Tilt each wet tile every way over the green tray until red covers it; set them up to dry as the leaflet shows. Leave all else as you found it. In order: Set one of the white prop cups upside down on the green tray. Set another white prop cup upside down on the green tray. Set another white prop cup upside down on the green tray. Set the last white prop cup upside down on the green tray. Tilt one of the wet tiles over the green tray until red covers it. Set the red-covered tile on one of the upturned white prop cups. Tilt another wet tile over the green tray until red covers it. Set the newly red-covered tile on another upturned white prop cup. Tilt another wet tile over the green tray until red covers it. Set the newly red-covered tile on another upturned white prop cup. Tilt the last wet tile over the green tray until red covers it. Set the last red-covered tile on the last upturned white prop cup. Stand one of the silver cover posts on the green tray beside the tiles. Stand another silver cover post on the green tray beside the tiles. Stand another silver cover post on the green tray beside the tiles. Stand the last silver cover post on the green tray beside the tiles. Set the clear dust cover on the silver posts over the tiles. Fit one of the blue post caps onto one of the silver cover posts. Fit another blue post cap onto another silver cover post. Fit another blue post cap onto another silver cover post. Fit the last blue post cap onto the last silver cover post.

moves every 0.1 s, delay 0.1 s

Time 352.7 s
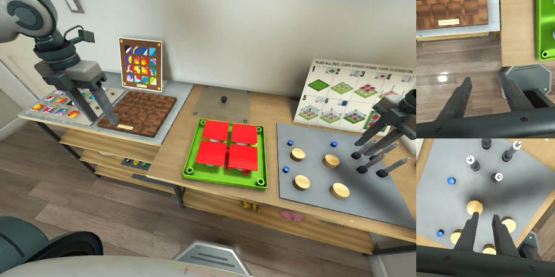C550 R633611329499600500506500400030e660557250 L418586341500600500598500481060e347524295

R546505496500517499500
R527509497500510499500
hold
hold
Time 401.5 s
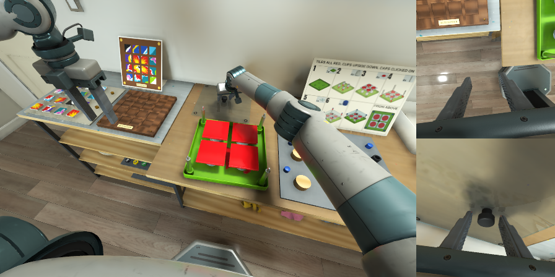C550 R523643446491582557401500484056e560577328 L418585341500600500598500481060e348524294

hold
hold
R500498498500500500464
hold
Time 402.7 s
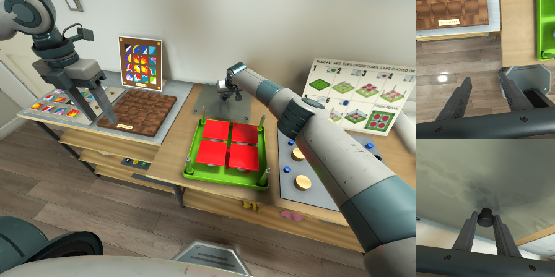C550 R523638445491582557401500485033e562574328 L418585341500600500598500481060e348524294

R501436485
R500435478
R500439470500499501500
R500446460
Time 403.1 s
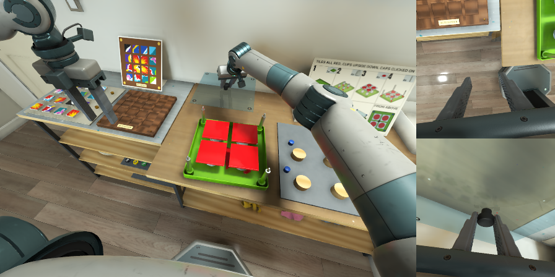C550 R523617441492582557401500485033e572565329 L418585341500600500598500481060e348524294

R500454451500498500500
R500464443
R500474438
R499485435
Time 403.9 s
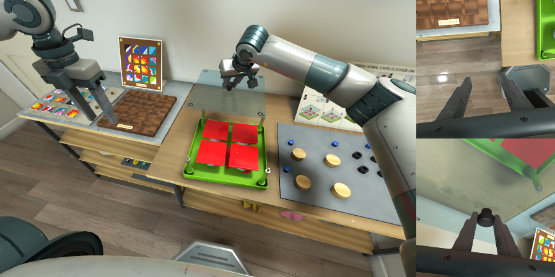C550 R522598405490581557402500482033e600559322 L418585341500600500598500481060e347524294

R499507432499498500500
R498507432
R499508433
R499509433499499500500
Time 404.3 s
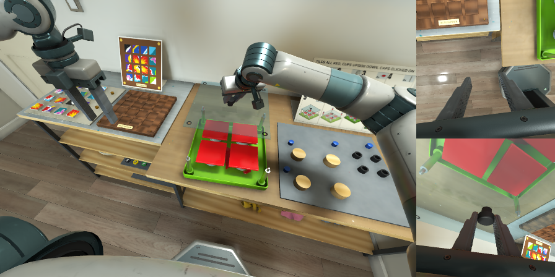C550 R521600382489581557402500481033e607562318 L418585341500600500598500481060e347524294

R499510437
R499513449
R499515464500499500500
R500513480
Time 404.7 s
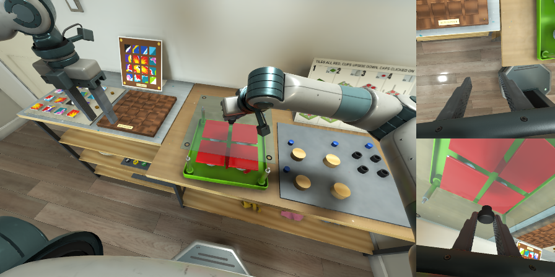C550 R520604361489581557402500480033e610566316 L418585341500600500598500481060e347524294

hold
hold
hold
hold
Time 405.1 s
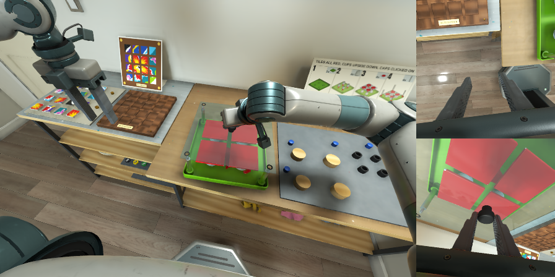C550 R520608357488582557402500479033e610569315 L418585341500600500598500481060e347524294

hold
hold
hold
R501498499
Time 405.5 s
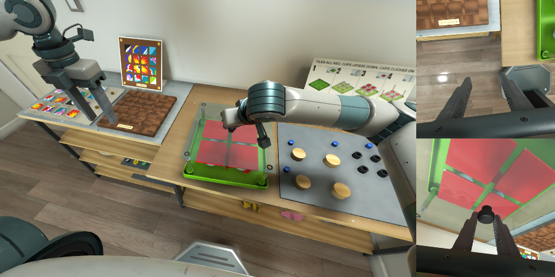C550 R520608357488582557402500479033e611569315 L418585341500600500598500481060e347524294

hold
hold
R500502499500499500500
R500506500e503502498
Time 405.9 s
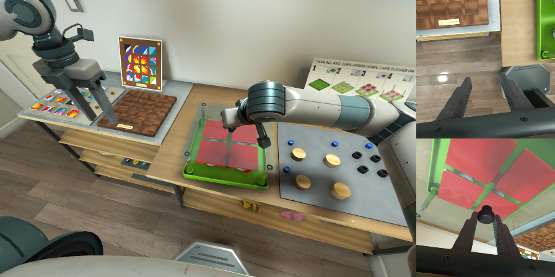C550 R520608357488582557402500479033e611569315 L418585341500600500598500481060e347524294

R500508500
R501507499500499501500
R501507498
R501507498
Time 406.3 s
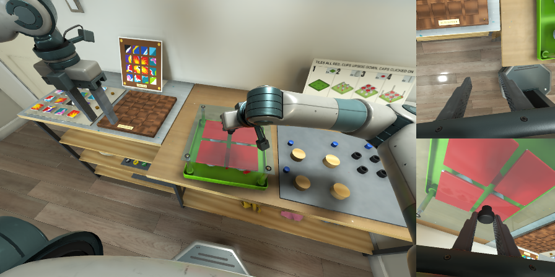C550 R519612357488582556402500478033e611571314 L418586341500600500598500481060e347524294

R500508498
R500509499
R500506499
R501506498500500500500
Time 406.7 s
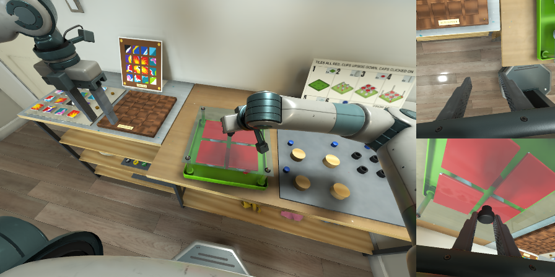C550 R519614357487582556402500478033e612573314 L418586341500600500598500481060e347524295

hold
hold
hold
hold
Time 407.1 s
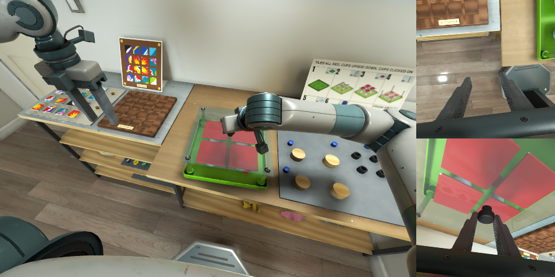C550 R520614358487581557402500478033e612573314 L418586341500600500598500481060e347524295

R501499499
R501491499
R501484499
R500478498
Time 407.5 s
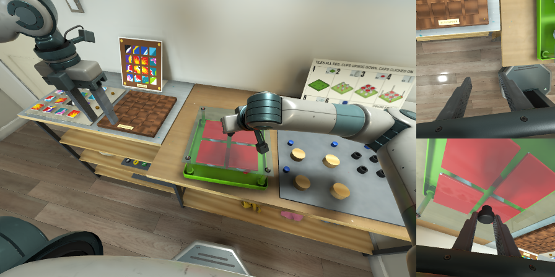C550 R520614357487582556402500478033e612573314 L418586341500600500598500481060e347524295

R500482497
hold
hold
hold
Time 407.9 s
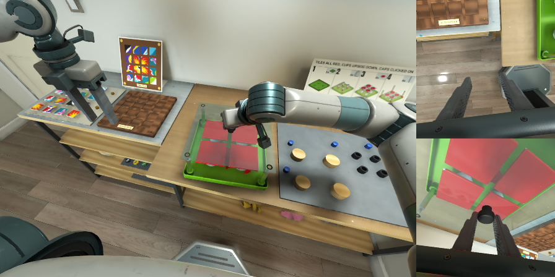C550 R519609357487582556402500478033e611569315 L418586341500600500598500481060e347524294

R502502499
R502506499
R501508499
R501507499
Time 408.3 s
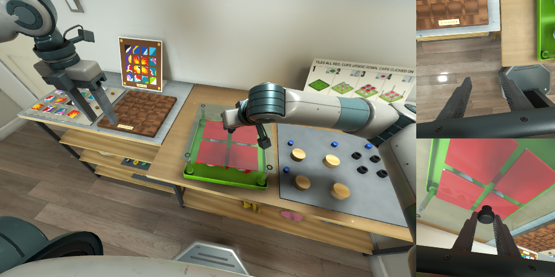C550 R520610357487582556402500478033e611570314 L418586341500600500598500481060e347524294

R501506499
R501507498
R501509498
R501509498e501505498
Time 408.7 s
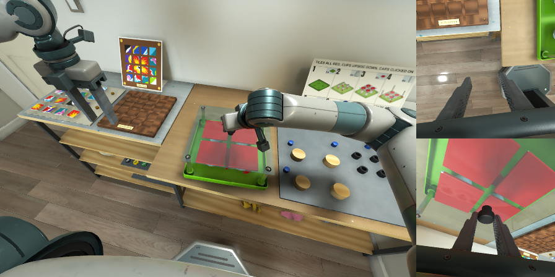C550 R520613357487582556402500478033e612573314 L418586341500600500598500481060e347524294

R501506499e500502499
R501506499
hold
hold
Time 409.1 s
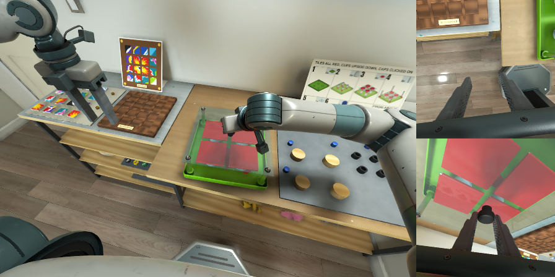C550 R520614358487581557402500478033e612573314 L418586341500600500598500481060e347524295

R501499499
R501491499
R501484499
R500478498
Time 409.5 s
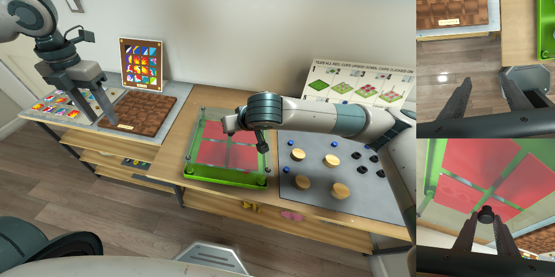C550 R520614357487582556402500478033e612573314 L418586341500600500598500481060e347524295

R500482497
hold
hold
hold
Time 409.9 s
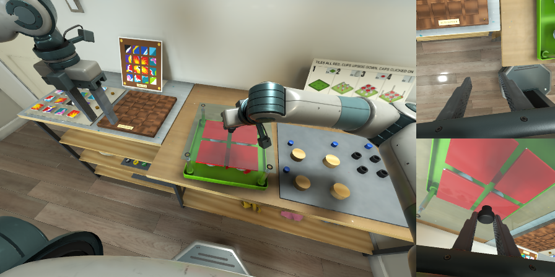C550 R520609357487582556402500478033e611569315 L418586341500600500598500481060e347524294

R501502499
R500505499501501500500
R500507499
R500507499
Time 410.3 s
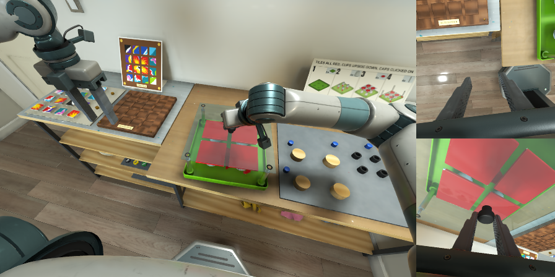C550 R520610357487582556402500478033e611570314 L418586341500600500598500481060e347524294

R501507498
R501507498
R501508498
R501509498
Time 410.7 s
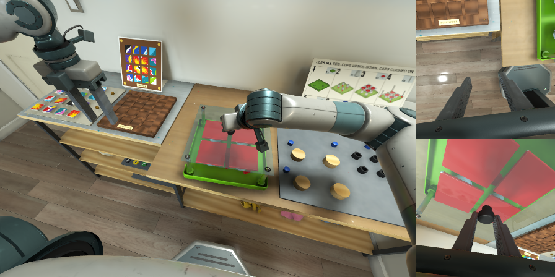C550 R520613357488581557402500479033e611572314 L418586341500600500598500481060e347524294

R501507499
hold
hold
hold
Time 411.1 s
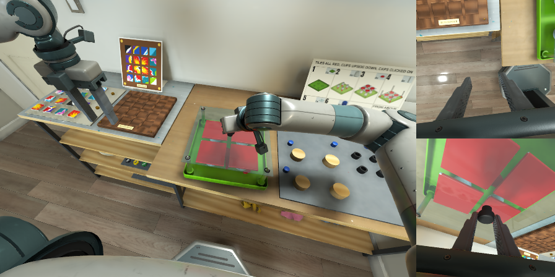C550 R520614358487581558402500478033e611574314 L418586341500600500598500481060e347524295

R501502499
R501501499499500499521
R501500499
hold
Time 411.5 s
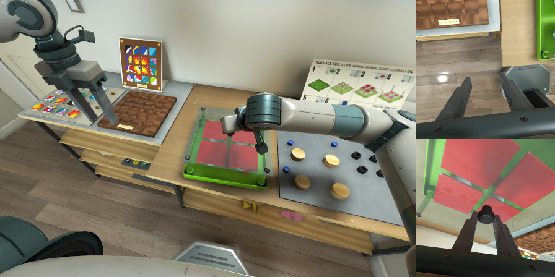C550 R520614358487581557402500478035e611574314 L418586341500600500598500481060e347524295

hold
R501497498
R501488497e501490502
R502478495e502482503
